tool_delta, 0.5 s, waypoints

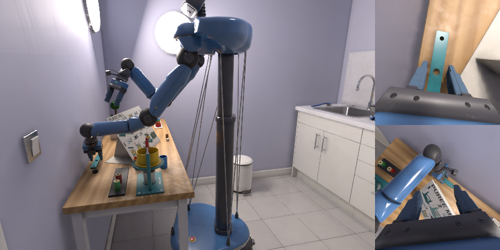R -423 175 1216, -39 87 -29, -82 -18 54, 70. L -543 501 1200, -9 88 46, 98 0 19, 43. Base. Camera 526, -1 25 97, 100 2 0

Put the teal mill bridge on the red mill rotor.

R500500500 L497500505500500500477 B500500500
